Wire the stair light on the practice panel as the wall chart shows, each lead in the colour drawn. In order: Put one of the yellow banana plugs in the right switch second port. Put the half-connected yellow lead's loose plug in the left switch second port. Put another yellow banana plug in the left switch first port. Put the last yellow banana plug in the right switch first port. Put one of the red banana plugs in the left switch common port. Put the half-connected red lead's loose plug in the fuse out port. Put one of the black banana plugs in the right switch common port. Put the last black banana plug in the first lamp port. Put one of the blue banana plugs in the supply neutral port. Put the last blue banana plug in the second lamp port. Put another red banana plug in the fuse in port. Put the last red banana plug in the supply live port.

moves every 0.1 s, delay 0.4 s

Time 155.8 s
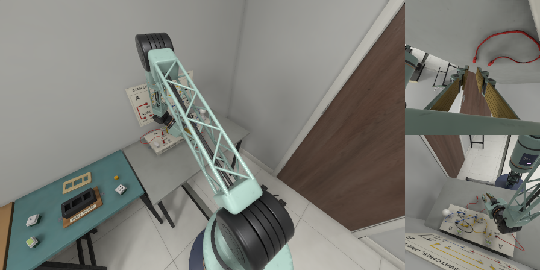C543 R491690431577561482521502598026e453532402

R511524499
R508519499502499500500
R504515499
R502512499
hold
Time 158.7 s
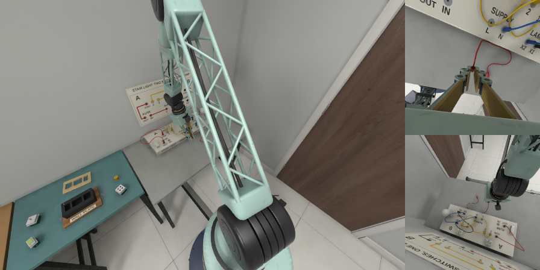C544 R474679436521598500561486578011e479491386

R456498501517504520500
R452506496517508520500
R455508501516511519500
R462512502513510516500
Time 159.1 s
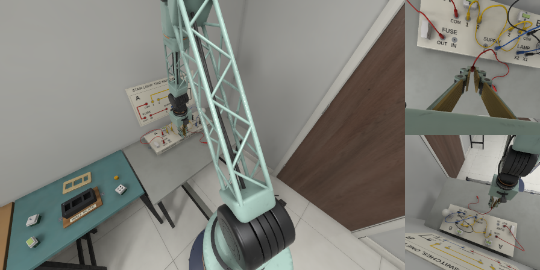C543 R460674438493597521574491566011e484482378

R468518503508506510500
R479518503504502505500
R489516502
R496510501
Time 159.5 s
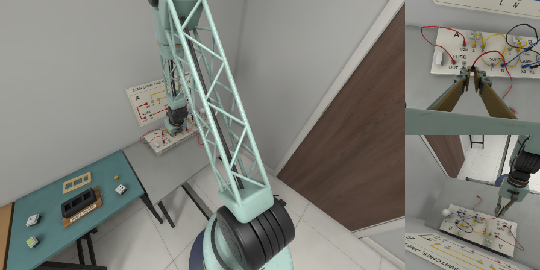C543 R442674438474585545583496556011e476487379

R499505500
R500502500
hold
hold
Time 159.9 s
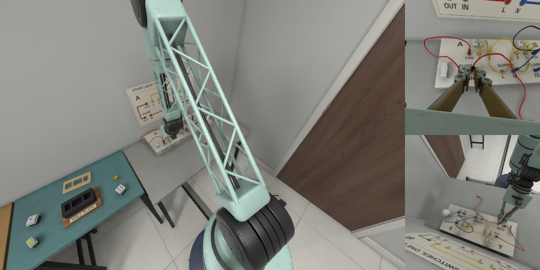C544 R433681439469579553586500551011e466497384

hold
hold
R500502500
R500504501502500500500
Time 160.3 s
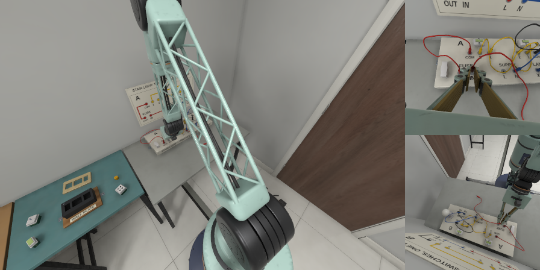C543 R432683440468579553586500551011e465498385

R500506501
R500506501502500500500
R500506500
R500506499
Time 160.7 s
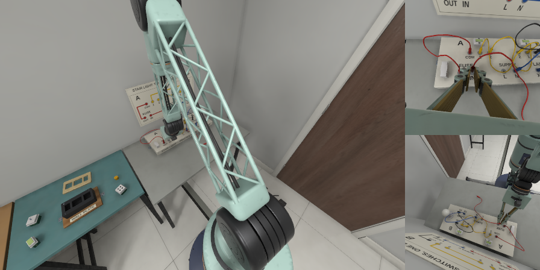C543 R432683440468579553586500551011e465499385

R500506500
R500506499
R500507500
R500508499
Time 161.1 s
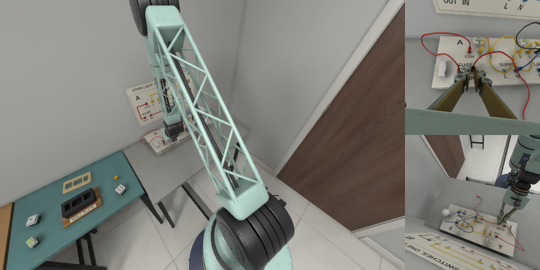C543 R433685440468578555586499551011e463502387

R500508500
R500507500
R500509500
R500510500
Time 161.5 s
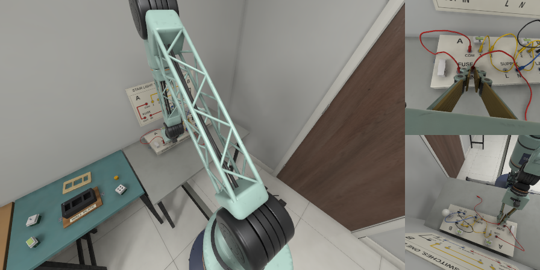C543 R433688440468577555586499551011e462504388

R500511499
R500511499
R500513499
R500515499497500498500
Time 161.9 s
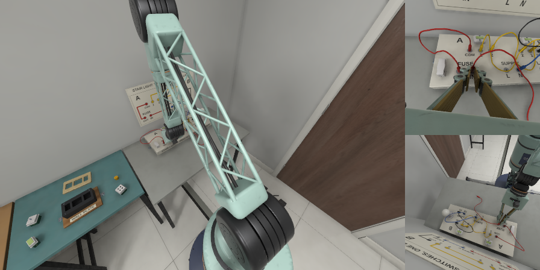C543 R432689440468577556586499551011e461506390

R500515499
R500500500499500499500
hold
hold
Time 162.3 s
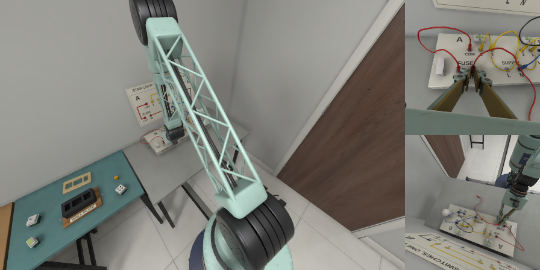C543 R432691440467576556586499551011e460508391

R500501499
hold
hold
hold
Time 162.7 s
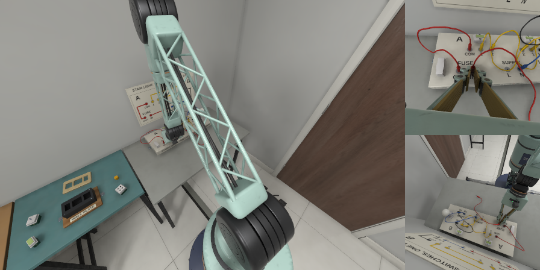C543 R432690440468577555586499551011e461507391

R500500498498500499500
R500499498
hold
hold
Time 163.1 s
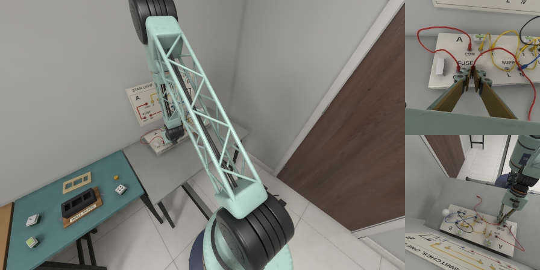C543 R432690440468577556586499551011e461508390

R500500499501500500515
R500499499
hold
hold
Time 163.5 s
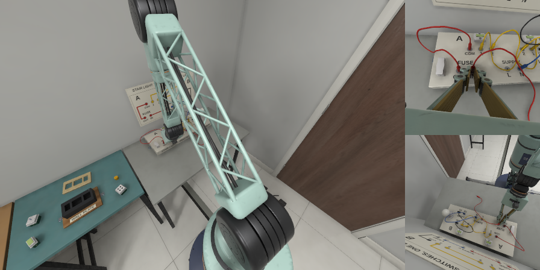C544 R432690440469578555586499551011e461506389

hold
hold
R502499499499499500500
R508490494498497499500
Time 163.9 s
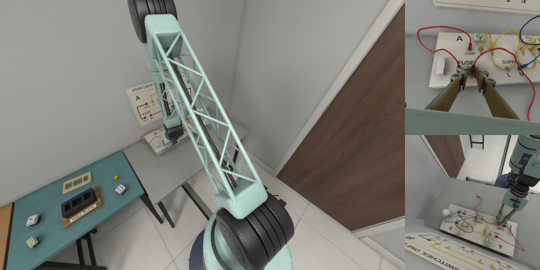C543 R432690440469578555586498551026e461506390

R516480488496495497500
R524475487493488493500
R531477490490482489500
R535482495489479485500
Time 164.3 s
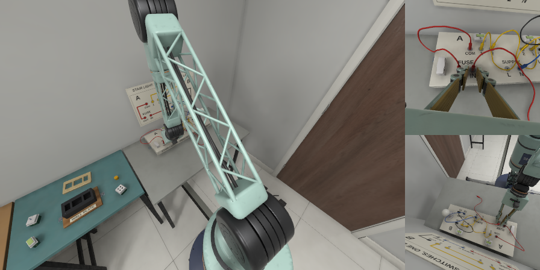C544 R433690439469578554586499551026e461506389

R536485497489480483500
R538490500489484479500
R542492502489489476500
R540495502489492475500
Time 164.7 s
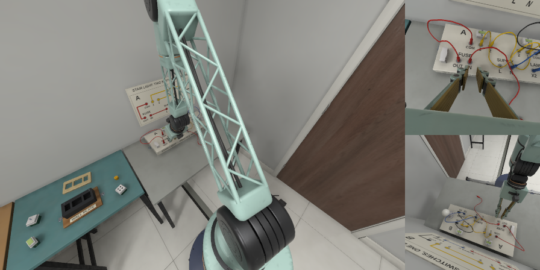C544 R443680434469586541575495566026e474493385

R537497504490492474500
R532496507492489475500
R528499506494486475500
R523503504495484476500
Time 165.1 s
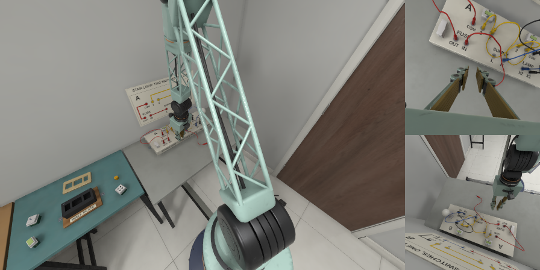C543 R459677434488597523556487582026e484484380

R520504503496482476500
R518504503497482477500
R518505503497482477500
R518507502497482476500
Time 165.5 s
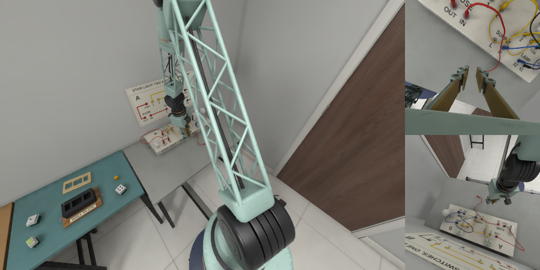C543 R472676435517598512536482592026e480486380

R518508502497482476500
R517508502497482477500
R517509502497483477500
R517511502497483476500
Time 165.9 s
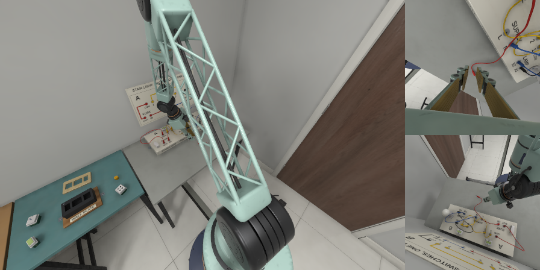C544 R479678436541590514505482598026e470493382

R517513503497483477500
R519515503498488482500
R520517503498495489500
R515516504499499494500
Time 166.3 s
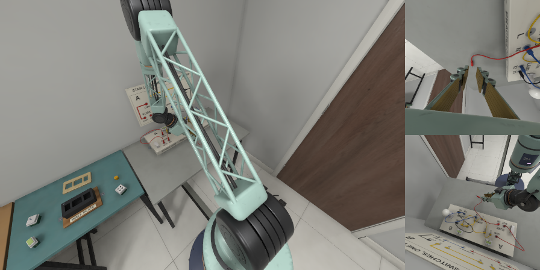C543 R487681437562575522477491597026e458504386

R509512502
R503506500500500499500
R502503500
hold
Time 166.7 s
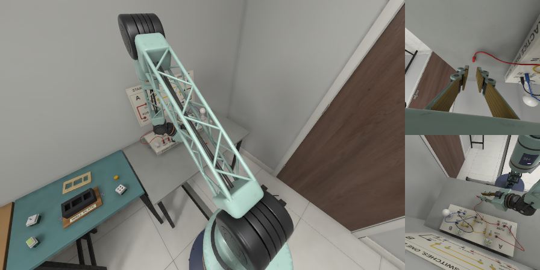C544 R495688438573562528463501593026e449519391

hold
hold
R505510503
R511520505501500501500
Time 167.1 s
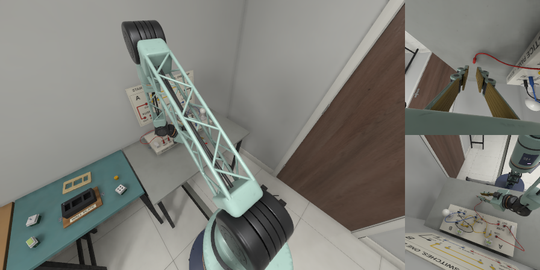C544 R496690439574561528463502593026e448523394

R512523506
R509518504502499501500
R504514503
R502512501
R501507500
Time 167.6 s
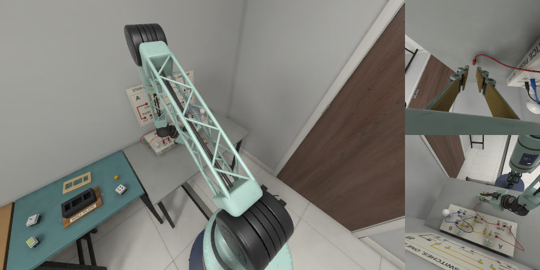C544 R498694440574561528463502593026e449526396

hold
R500502500
R500502500500500500490
R500502500500500500490
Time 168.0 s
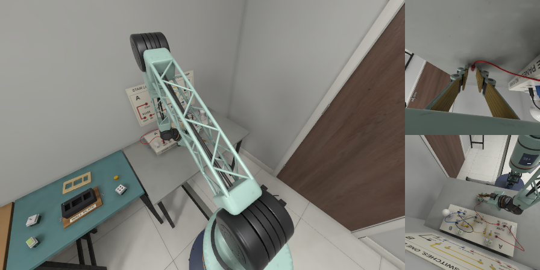C544 R501700441573561529463500593026e449532400

R500502500499500501490
R500502500500500501483
hold
R500501500
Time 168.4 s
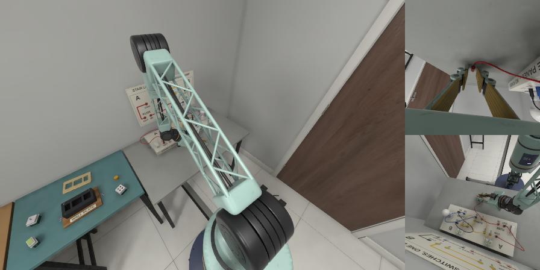C543 R501701441574561530463500593023e449532400

hold
hold
R496492502501503504500
R492483505503507509500
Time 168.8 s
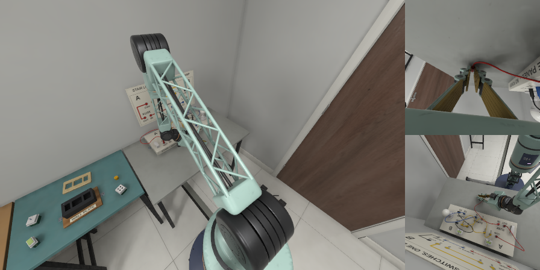C543 R501701441573561530463500593011e449532400

R489476507504512515500
R489476509505516519500
R489478510506518521500
R488479511506519522500
R489481511506518522500
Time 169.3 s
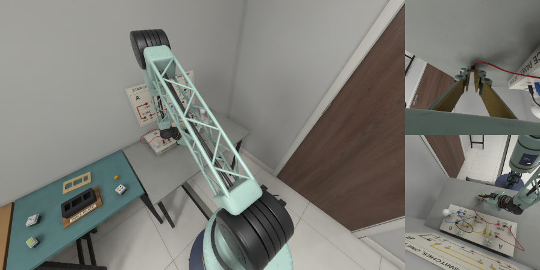C544 R499698442571564528467496594011e451528399

R490482510506518522500
R490484509506518522500
R490485509506519522500
R490486508506519522500
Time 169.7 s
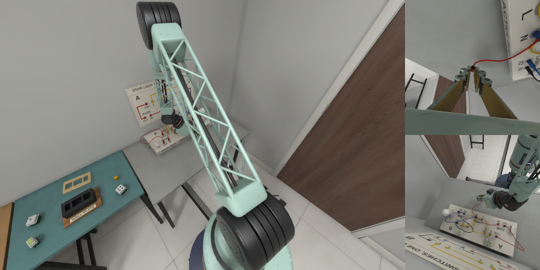C543 R494689446558579519493481598011e465510395

R490487508506519522500
R489488507506518522500
R487488508507517522500
R483489506509515523500
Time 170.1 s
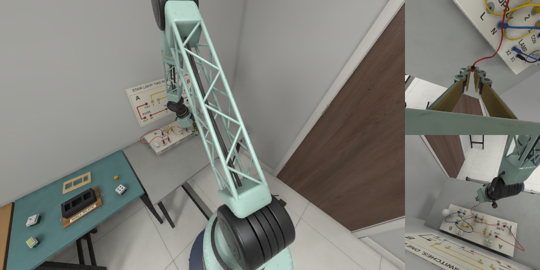C543 R490682449537592515524475594011e479498391

R480489506511512524500
R476492506513509525500
R473495505513508525500
R473501501513512523500
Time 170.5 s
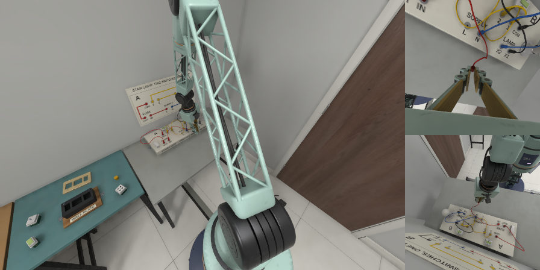C544 R485677452514598517554478581011e491489388

R474502502512516521500
R476504503511520518500
R476508504510520515500
R478514504507514510500
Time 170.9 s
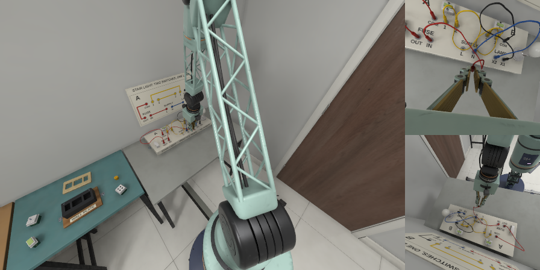C543 R476673455487594533572486568011e498485386

R481518504505507505500
R487517503
R494513502500501500500
R499507501
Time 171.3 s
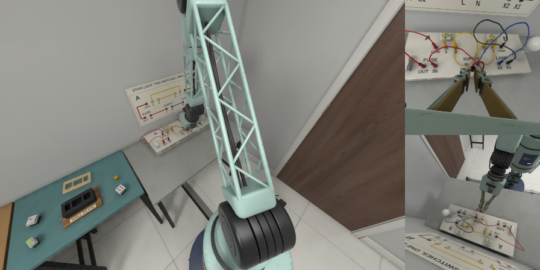C543 R465675456475582551589498546011e493490390

R499503501
R500501500
hold
hold
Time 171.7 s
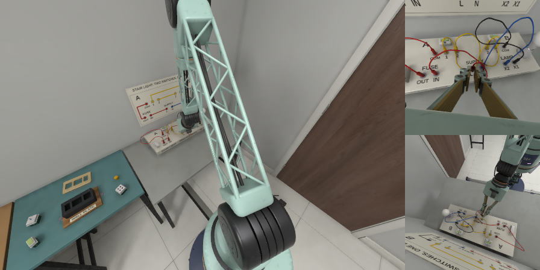C544 R460682458476579556592500540011e486498395

hold
hold
hold
hold
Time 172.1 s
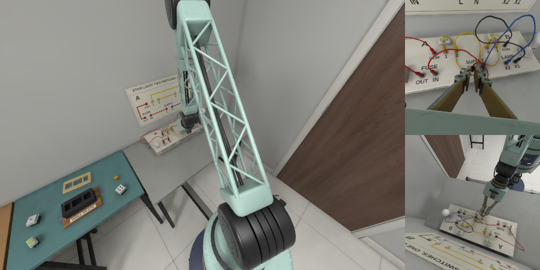C543 R460683458476579556592500540011e486499395

hold
hold
hold
hold
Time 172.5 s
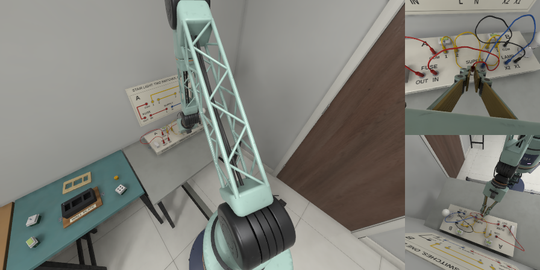C543 R460683458476579556592500540011e486499395

hold
R498504499501500501500
R496508498503500502500
R495508499503500502500
R494504501
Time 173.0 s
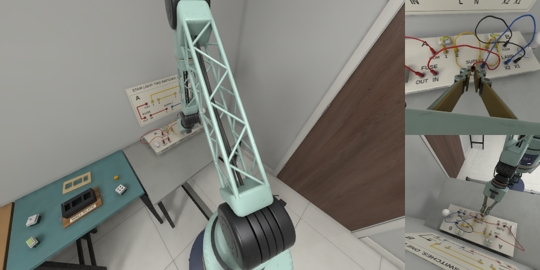C543 R460683458476579556592500540011e486499395

R491500506
R487500511
R484500514
R484500513
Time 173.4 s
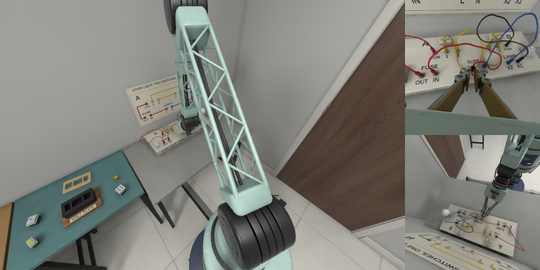C544 R458685457474577558592501540011e484502397

R484499513
R485500513
R489500510
R496500505
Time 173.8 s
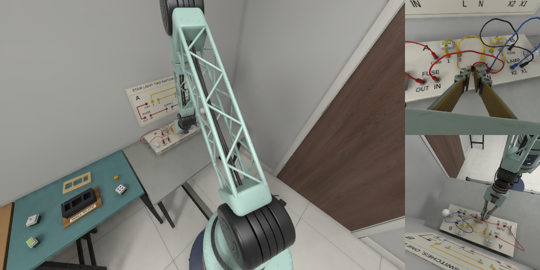C543 R453685462474577558592501540011e481503397

R506499497
R516497490
R521495486
R520495487
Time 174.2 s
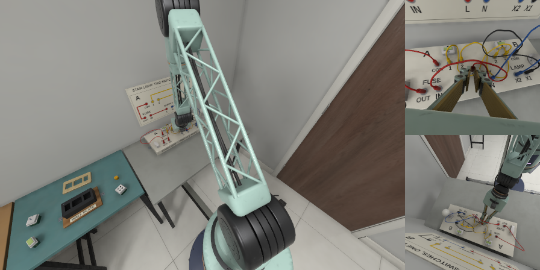C544 R448685466475578558592501540011e478504396

R513496492
R507497496499500500500
hold
hold
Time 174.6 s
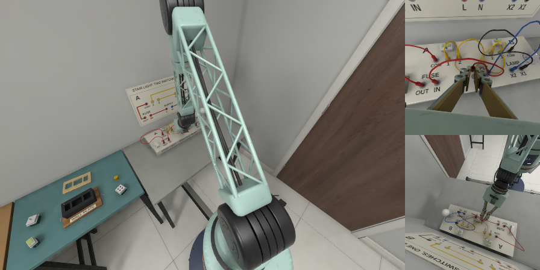C543 R454684462474577558592501540011e481502396

hold
hold
hold
R500502500
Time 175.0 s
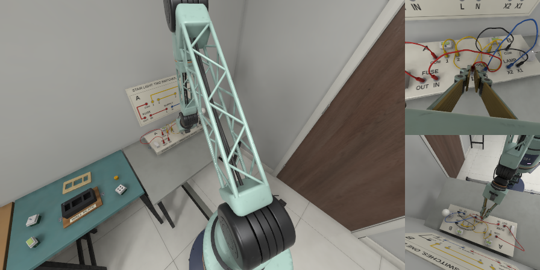C543 R457683461474577558592501540011e485500396

R500504500
R500506500
R500506500
R500505501
R500505501
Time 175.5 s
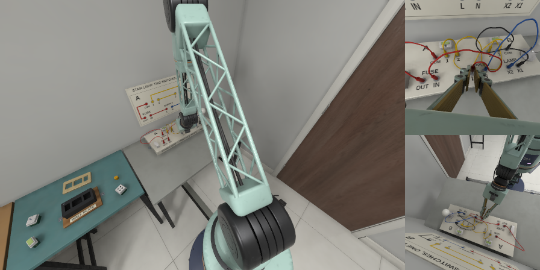C543 R456683461474577558592501540011e484501396

R500506500
R500506500
R500507499
R500507499
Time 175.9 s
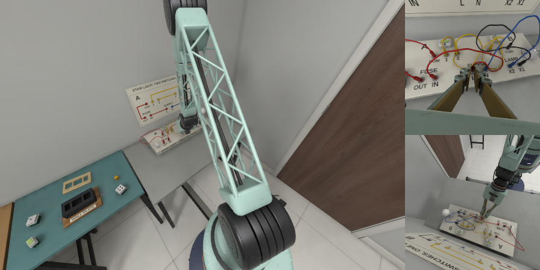C543 R456686461474577558592501540011e484503398

R500508500
R500507500
R500508500
R499509500
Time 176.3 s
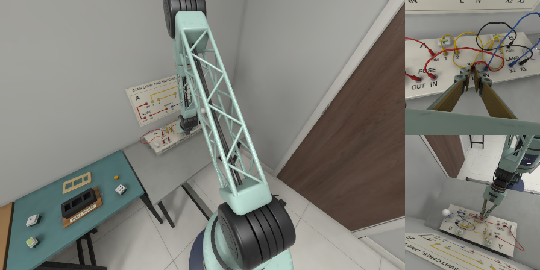C543 R456688461474577558592501540011e483505399

R500510499
R500510499
R500512499
R500514499
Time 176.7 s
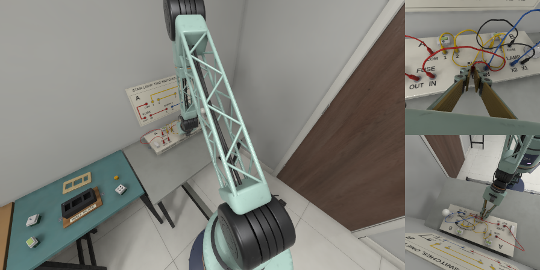C543 R457690461474577558592501540011e483507401

R500501500500500500500
R500501500498500500500
hold
hold
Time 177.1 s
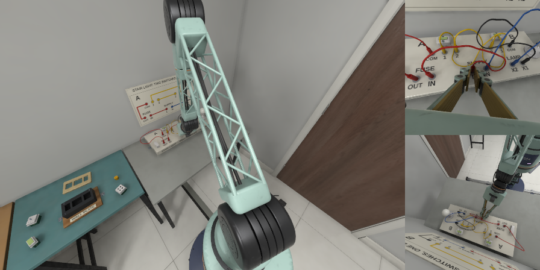C543 R456691461473576560592501540011e482509402

hold
hold
R499499500498500499500
R499499499498500499500
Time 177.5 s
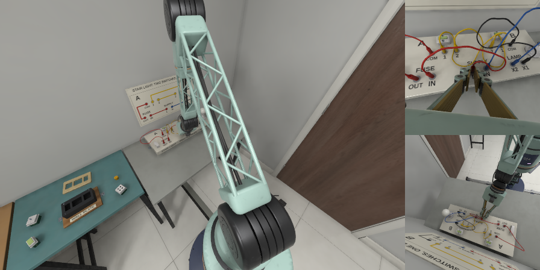C544 R457690461473577559592501540011e483508401

hold
R500499499
hold
hold
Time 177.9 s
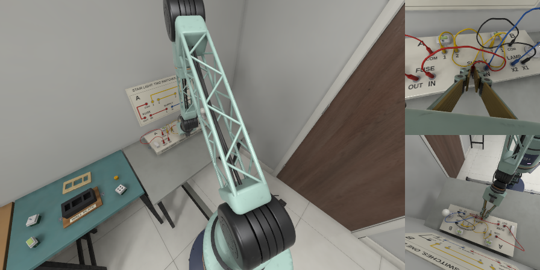C544 R456690461474578558592501540011e483508401

R500499500500500500515
hold
hold
hold
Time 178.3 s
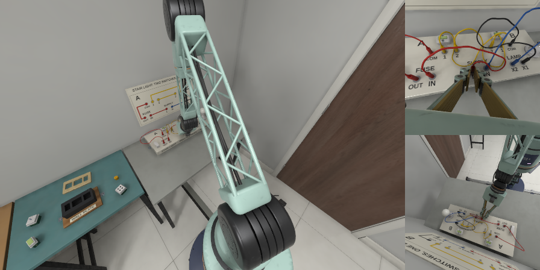C544 R456690461474578558592501540011e482507401

R500500500
hold
R502494496
R505485489
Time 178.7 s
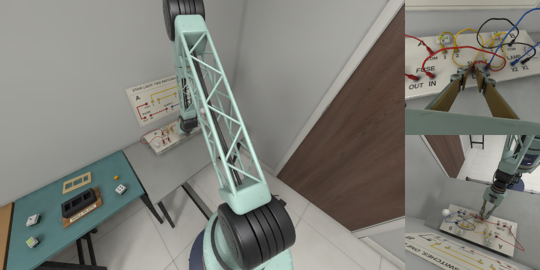C543 R456690461474577558592501540026e482507401

R510473481499500499500
R514464474498501499500
R517459472497501499540
R520457471496502498540
R522459474494502497540
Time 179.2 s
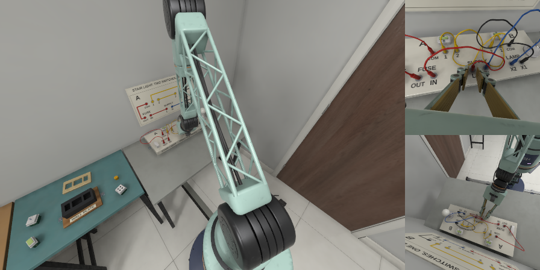C544 R457687459474577558592501540026e483505399

R524459474493503497532
R524462478494503497500
R522469484495503497500
R518478490496503498500
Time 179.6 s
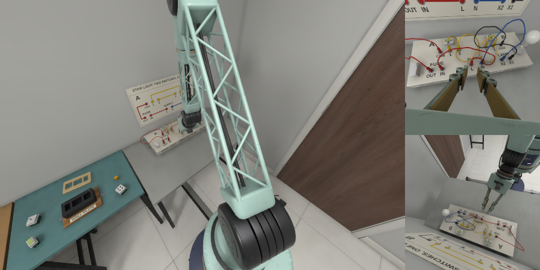C544 R464672448476579556592501538038e489487386

R513486493
R508491496499502499500
hold
hold
